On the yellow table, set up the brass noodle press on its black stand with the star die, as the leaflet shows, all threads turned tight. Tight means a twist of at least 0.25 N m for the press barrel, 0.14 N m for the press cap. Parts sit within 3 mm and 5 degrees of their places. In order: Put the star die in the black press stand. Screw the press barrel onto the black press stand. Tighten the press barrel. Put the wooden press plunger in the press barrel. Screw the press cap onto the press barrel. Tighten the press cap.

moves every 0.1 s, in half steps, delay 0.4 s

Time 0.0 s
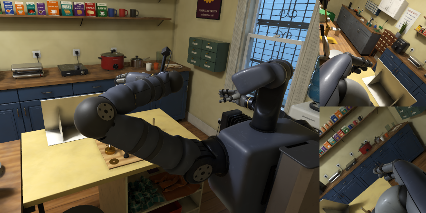C523 R585605537404519522520490597096t515488623i521606624m504606625r487607622l472604602e690644485 L477568471477537590597509521096t515512623i521394624m504394625r487393622l472396602e468559368

hold
Rm500498500
Ri498500500m500481499r500489501l500498501
Ri496500500m500456485r500458494l502476507
Ri495500500m502446462r502437467l506446496
Rm502461457r503451448l507440468
Ri498500500m502484470r502479458l505463455
Rl501490466
Rm500499494
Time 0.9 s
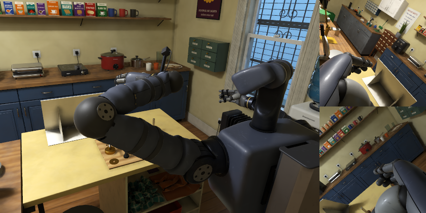C523 R585605537404519522520490597085t515488623i518605624m504571616r487575619l473588608e690644485 L477568471477537590597509521096t515512623i521394624m504394625r487393622l472396602e468559368

Rm500500496r500500498l500502495
R500496500m500500497r500500498l500501497 L500496500
R500488500r500500498l501500498e500488500 L500488500e500488500
R500478500r500500498e500476498 L500476500e500476500
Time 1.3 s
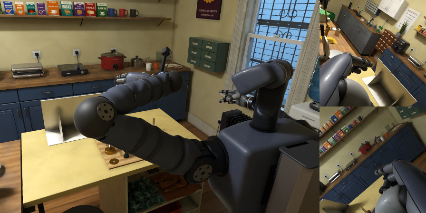C523 R585605537404519522520490597072t515488623i515605624m506544578r490540571l478538564e690644485 L477568471477537590597509521096t515512623i521394624m504394625r487393622l472396602e468559368

R500466500r500500498e500466498 L500466498e500464500
R500456498e500458502 L500458498e500458500
R500448500r500501499e499452506 L500448500e502454500
R500450500e499454506 L500450500e502456500
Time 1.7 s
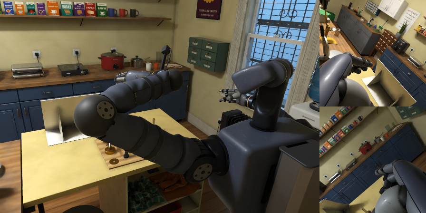C523 R585603537404519522520491597072t515488623i515606624m506544574r490539568l479539560e690643486 L477566471477537590597509521096t515512623i521394624m504394625r487393622l472396602e468558368

R500456500e500458502 L500456500e500458500
R500456500e500458500 L500456500e500458500
R500456500e500456500 L500456500e500456500
R500456500e500456500 L500458500e500456500
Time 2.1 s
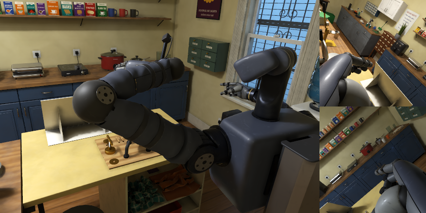C523 R585593537404519522520490597072t515488623i515606624m506544574r490540567l479539560e690634486 L477556470477537590597509521096t515512623i521394624m504394625r487393622l472396602e468550367

R500458500e500458500 L500458500e500456500
R500458500e500458500 L500458500e500458500
R500460500e500460498 L500460500e500458500
R500458500e500458500 L500458500e500458500
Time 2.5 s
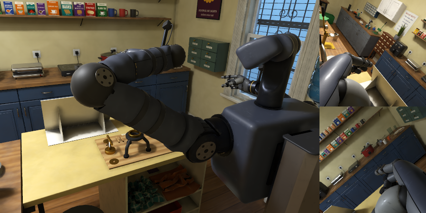C523 R585583537404519522520490597072t515488623i515606624m506544574r490540567l479539560e690625487 L477546471477537590597509521096t515512623i521394624m504394625r487393622l472396602e468540367

R500458500e500458500 L500458500e500458500
R500458500e500458500 L500458500e500458500
R500458500e500458498 L500458500e500458500
R500458498e500458500 L502456498e500458500
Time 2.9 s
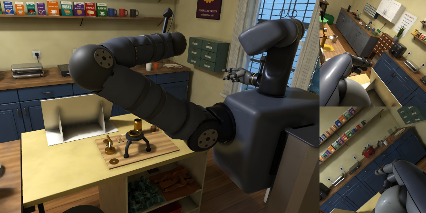C523 R585574537404519522520490597072t515488623i515606624m506544574r490540567l479539560e690615487 L477537471477537590597509521096t515512623i521394624m504394625r487393622l472396602e468531367

R500460498e500460498 L500460498e500460500
R500464500e502462496 L500464500e498460502
R500472500e503464492 L500472500e496462502
R500482500e503478494 L500482500e498474502
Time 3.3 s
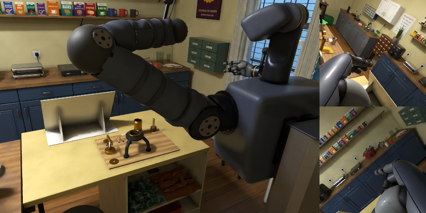C523 R585565537404519522520490597072t515488623i515606624m506544574r490540567l479539560e690606487 L477528471477537590597509521096t515512623i521394624m504394625r487393622l472396602e468522367

hold
hold
hold
hold
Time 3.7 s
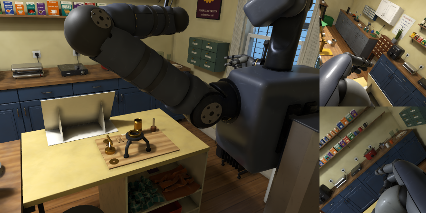C523 R585558537404519522520491597072t515488623i515606624m506544574r490540567l479539560e690598486 L477521470478537590597509521096t515512623i521394624m504394625r487393622l472396602e468513368

hold
B500500501
B503500507
B507500518
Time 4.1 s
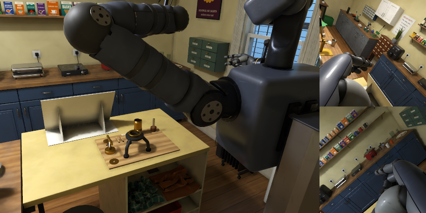C523 R585557537404519522520490597072t515488623i515606624m506544574r490540567l479539560e690597485 L477521471477537590597509521096t515512623i521394624m504394625r487393622l472396602e468512368

B511500531
L494502503 B515501543
R494500503 B519501553
B522501560
R496500500 B524502567
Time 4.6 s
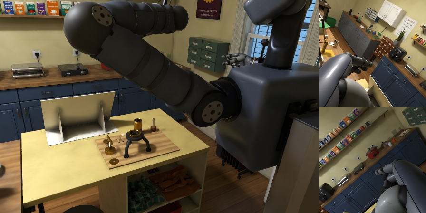C523 R578557539403519517515490598072t515488623i515606624m506544574r490540567l479539560e685597493 L473520467473537589596509526096t515512623i521394624m504394625r487393622l472396602e469512364

L500500498 B526502574
B527502576
R496498498 L498500498 B528502576
B528502576
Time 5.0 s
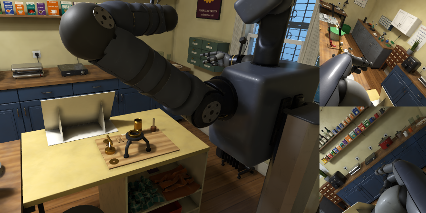C523 R553557543402519502500490600072t515488623i515606624m506544574r490540567l479539560e669597510 L460520456460537584591509540096t515512623i521394624m504394625r487393622l472396602e471512355

B527502573
B525502568
B522502562
R504498498 B519501553
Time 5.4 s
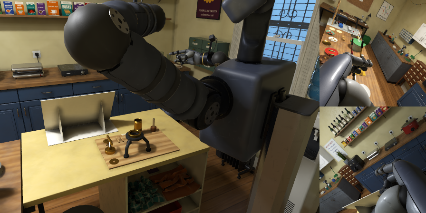C523 R515557541404519479477490597072t515488623i515606624m506544574r490540567l479539560e636597535 L445520434442537572580509560096t515512623i521394624m504394625r487393622l472396602e479512339

B516501543
R506500501 B512501533
R504500502 L502498502 B508501522
B503500509
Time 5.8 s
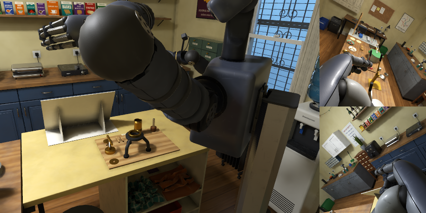C523 R482557532410519460458491590072t515488623i515606624m506544574r490540567l479539560e601597552 L436521414428537559566509575096t515512623i521394624m504394625r487393622l472396602e489512327

R506498501 L504498502
hold
hold
hold
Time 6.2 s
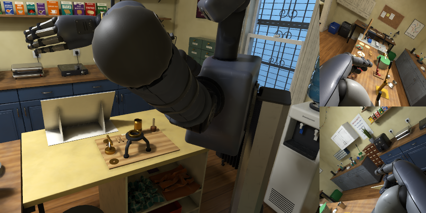C523 R470557526414519453451490586072t515488623i515606624m506544574r490540567l479539560e584597557 L433521405424537553559509580096t515512623i521394624m504394625r487393622l472396602e495512322

hold
hold
hold
hold
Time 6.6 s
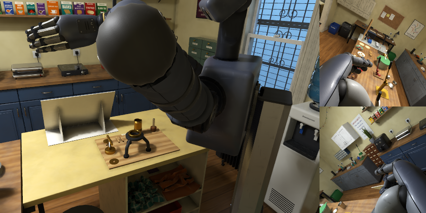C523 R471557526414519453451490586072t515488623i515606624m506544574r490540567l479539560e584597557 L434520405424537553559509580096t515512623i521394624m504394625r487393622l472396602e495512322

R496518502503502494500t500503501i500497501
R486538500508502485500t500511502i500489502
R480562500511504477500t500511501i500489501
R478578500513506471500t500511500i500487497
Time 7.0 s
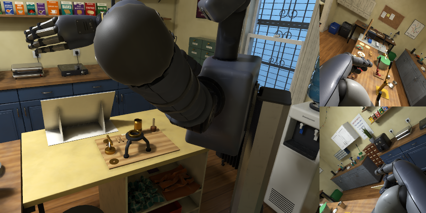C523 R470557526414519453451490586072t515488623i515606624m506544574r490540567l479539560e584597557 L433520405424537553559509580096t515512623i521394624m504394625r487393622l472396602e495512322

R486590497516506467500t500509496i500489491
R495592491518508466500t500510491e480504500
R505592487518508466500i500496492
R514590483518508468500t500502495i500497494
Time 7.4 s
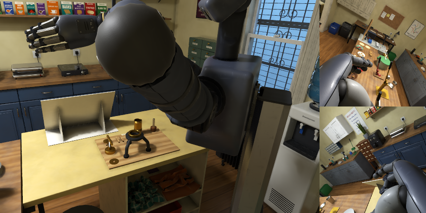C523 R468568527416532456452491587055t515499625i515594625m506544574r490540567l479539560e582597557 L433520405424537553559509580096t515512623i521394624m504394625r487393622l472396602e495512322

R522592482518508468500t500502496i499500500
R526590481518510466500t500506498i500495500m500500499r500500498l500500499
R528588479518510466500t500502496i500499498m500499500r500500499
R529588477518510468500t500503500i501496498m500500499e476528481
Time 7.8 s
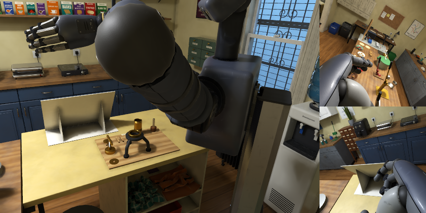C523 R467589525425557467454491589039t515510616i516583615m506544574r490540567l479539560e578599557 L433520405424537553559509580096t515512623i521394624m504394625r487393622l472396602e495512322

R531588477520510468500t500507499i501493498m500500497r500500497l500501498e476528479
R530588479520510468500t500499498i500502499m500500501r500500501l500500501e475532475
R524588482519510470500i499505500m500500502e475536471
R518584486517510472500m500500502r500500502e475534469
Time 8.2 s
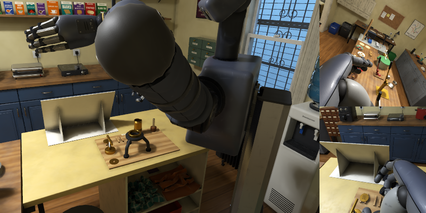C523 R474609521439577481458490590033t515514613i515579613m506543574r490540565l479539559e574605553 L433520405424537553559509580096t515512623i521394624m504394625r487393622l472396602e495512322

R511566489514508479500e478524476
R505544494510506485500
R500522498
hold
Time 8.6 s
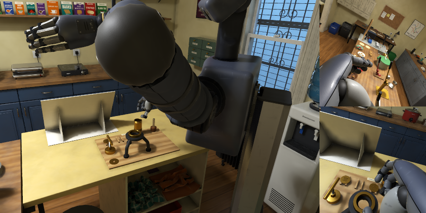C523 R480629518458590497463485592034t515514611i515581612m506543574r490540566l479539560e570611548 L433520405424537553559509580096t515512623i521394624m504394625r487393622l472396602e495512322

R502502500
R502500500500500500500
R498496498
R485482492502498500500
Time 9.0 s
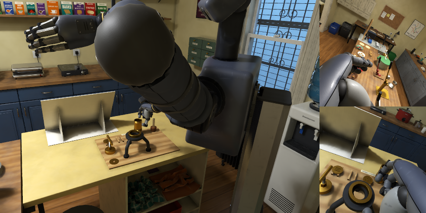C523 R482637517466594504465483592035t516513611i515582612m506544575r490540566l479539560e566615544 L433520405424537553559509580096t515512623i521394624m504394625r487393622l472396602e495512322

R469468485504494500500
R447456472506492501500
R426454462506490501500
R412476456506488499500e407496468
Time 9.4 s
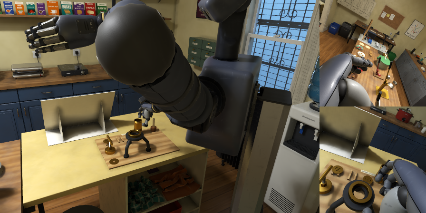C523 R481637517466594504464483592035t516513611i515582612m506544575r490540566l479539560e566616544 L434520405424537553559509580096t515512623i521394624m504394625r487393622l472396602e495512322

R410508456507486495500e419494465
R426546462505486492500e449502466
R443578472503486490500e475512471
R460598482501486488500e490516477
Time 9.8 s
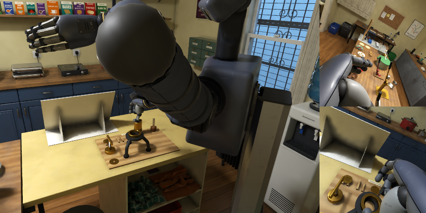C523 R468628510465594506459479589035t516513611i515582612m506544575r490540566l479539560e552616539 L434520405424537553559509580096t515512623i521394624m504394625r487393622l472396602e495512322

R473606487500486484500e496514479
R481610492498486480500e498512482
R484612496496486477500e496510481
R490610497497488475500e494510481
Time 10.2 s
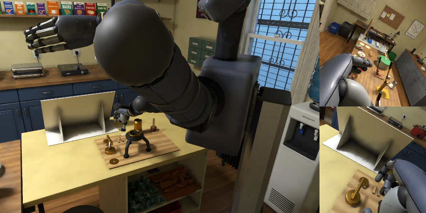C523 R453640502472596506448479583035t516513611i515582612m506544575r490540566l479539560e540617532 L433521405424537553559509580096t515512623i521394624m504394625r487393622l472396602e495512322

R494602499495488475500e490508481
R498580502494490481500e492506485
R500552500495494487500
R502526500499496494500
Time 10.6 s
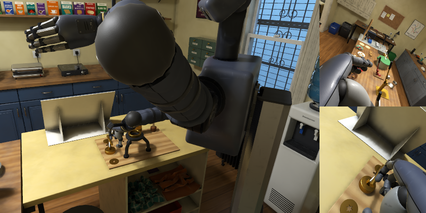C523 R449663500487599503438489577035t516513611i515582612m506544575r490540566l479539560e538619528 L433520405424537553559509580096t515512623i521394624m504394625r487393622l472396602e495512322

R500508500
hold
R500500500
R500502500
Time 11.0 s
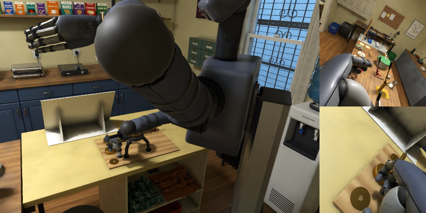C523 R449678500500600500432500573035t516513611i515582612m506544575r490540566l479539560e536620524 L433520405424537553559509580096t515512623i521394624m504394625r487393622l472396602e495512322

R500516500
R498530498
R498536498
R500534500
R500528500
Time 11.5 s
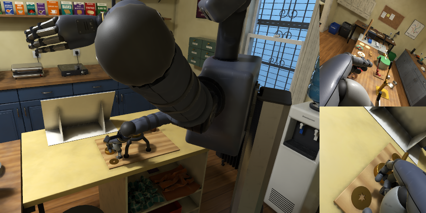C523 R449679500500600500432500573035t516513611i515582612m506544575r490540566l479539560e536620524 L433520405424537553559509580096t515512623i521394624m504394625r487393622l472396602e495512322

R500520500
R500510500
R502506500
hold
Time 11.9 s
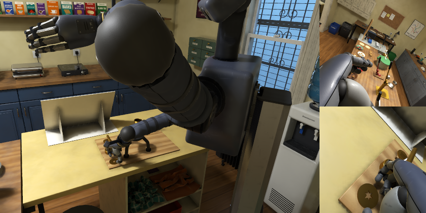C523 R449686500500600500432500573035t516513611i515582612m506544575r490540566l479539560e536622521 L433520405424537553559509580096t515512623i521394624m504394625r487393622l472396602e495512322

Rt500504496i501496496
Rt501511496i502489496
Rt500502500i501497500m500500499r500500499l500500499
Rt500502499i500498499m500500497r500500497l501500497
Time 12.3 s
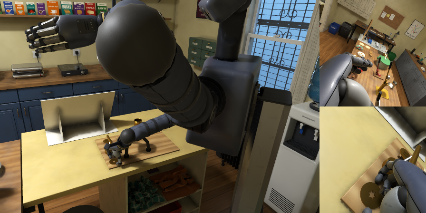C523 R449688500499600500432499573035t516513610i515581612m506544575r490540566l479539560e536623520 L434520405424537553559509580096t515512623i521394624m504394625r487393622l472396602e495512322

Rt500502499
Rm500500497r500500497l501501497
Rt501505498i501495498m500500497r500500497l501500497
Rm500500497r500500497l500500498
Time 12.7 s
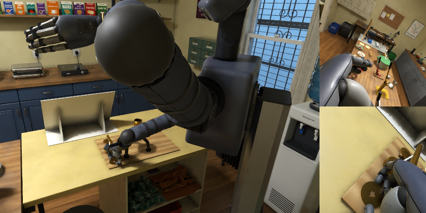C523 R449689500500600500432500573027t516518608i516575609m506544574r490540566l478539560e536623520 L433520405424537553559509580096t515512623i521394624m504394625r487393622l472396602e495512322

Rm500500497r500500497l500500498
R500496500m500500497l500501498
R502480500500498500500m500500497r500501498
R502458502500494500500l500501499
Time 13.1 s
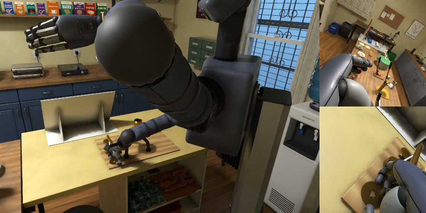C523 R449689500500600500432500573027t516518607i516576608m506544570r490540562l479539555e536623520 L433520405424537553559509580096t515512623i521394624m504394625r487393622l472396602e495512322

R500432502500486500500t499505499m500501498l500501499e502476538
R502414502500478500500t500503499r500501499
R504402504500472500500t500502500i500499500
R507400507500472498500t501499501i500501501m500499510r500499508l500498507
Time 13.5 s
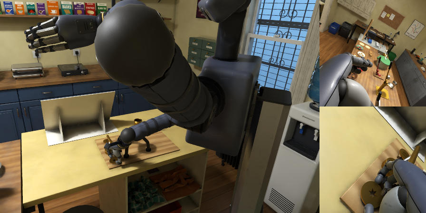C523 R449686500500600500431500572026t517519607i516575608m506544566r490540559l479540553e536623521 L433520405424537553559509580096t515512623i521394624m504394625r487393622l472396602e495512322

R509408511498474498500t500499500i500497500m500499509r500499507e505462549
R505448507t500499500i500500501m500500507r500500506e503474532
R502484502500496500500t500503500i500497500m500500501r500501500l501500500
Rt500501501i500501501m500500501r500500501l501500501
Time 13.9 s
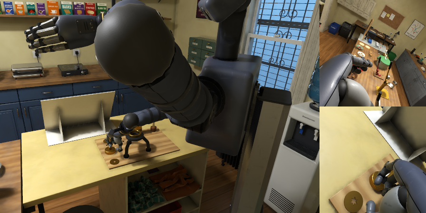C523 R450667501499600500420499559019t517524606i517571606m506545565r490541558l478541553e537617530 L433520405424537553559509580096t515512623i521394624m504394625r487393622l472396602e495512322

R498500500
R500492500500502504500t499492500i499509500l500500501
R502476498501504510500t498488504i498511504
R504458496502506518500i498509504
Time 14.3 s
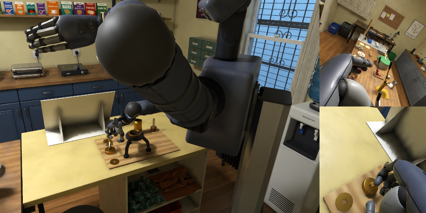C523 R451658502500600500415500552017t517524606i517569607m506544573r491541565l479539559e538612537 L433520405424537553559509580096t515512623i521394624m504394625r487393622l472396602e495512322

R503434494503510526500
R501454492503514528500
R499522492502516522500
R497582492499516510500e513532471
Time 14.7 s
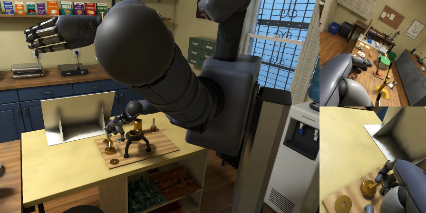C523 R450654502495600501416495554031t515515609i516579610m506544574r491540566l479539560e539612537 L433520405424537553559509580096t515512623i521394624m504394625r487393622l472396602e495512322

R496606496497516494500e500528466
R494604497494516483500e484524460
R494594499493514475500e474518459
R496574500495512473500e470510465
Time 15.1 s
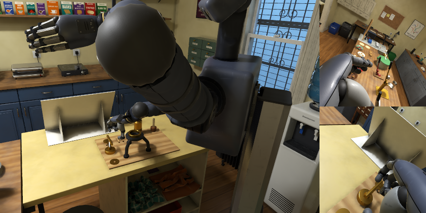C523 R450652500477597503424480562035t515512611i515581612m506544574r491540566l479539560e542615536 L434520405424537553559509580096t515512623i521394624m504394625r487393622l472396602e495512322

R498550500496508479500
R500530500498504486500
R500512502
hold
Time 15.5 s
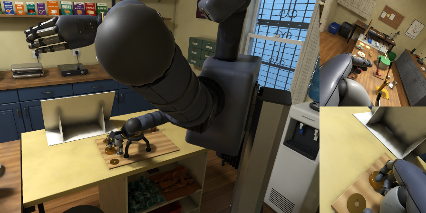C523 R449673500491600501430493571035t515512611i515581612m506544574r491540566l479539560e540620528 L433520405424537553559509580096t515512623i521394624m504394625r487393622l472396602e495512322

R500500500
hold
R500508498
R502524498
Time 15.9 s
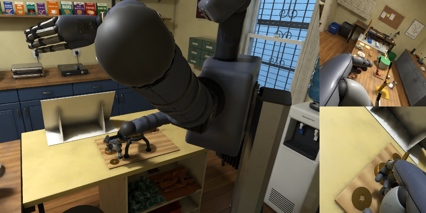C523 R449679500500600500431500573035t515512611i515581612m506544574r491540566l479539560e536621524 L433520405424537553559509580096t515512623i521394624m504394625r487393622l472396602e495512322

R502534498
R502536500
R500532502
R500526500
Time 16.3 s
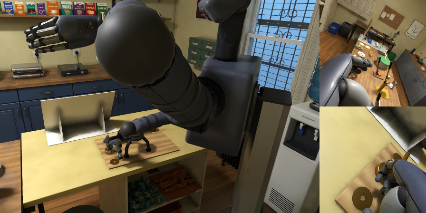C523 R449680499500600500431500573035t515512611i515581612m506544574r491540566l479539560e536621523 L433520405424537553559509580096t515512623i521394624m504394625r487393622l472396602e495512322

R500516500
hold
R502506500
Rt501504496i501497496
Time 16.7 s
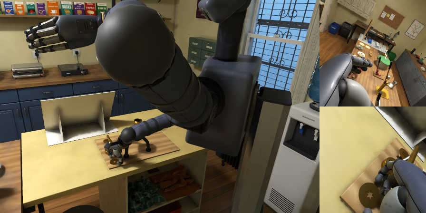C523 R449688500500600500431500573035t515512611i515581612m506544574r491540566l479539560e536623521 L433520405424537553559509580096t515512623i521394624m504394625r487393622l472396602e495512322

Rt502511496i502489496
Rt500503500i500497500m500500499l500500499
Rt500503499i500498499m500500497r500500497l500500497
Rl501500497
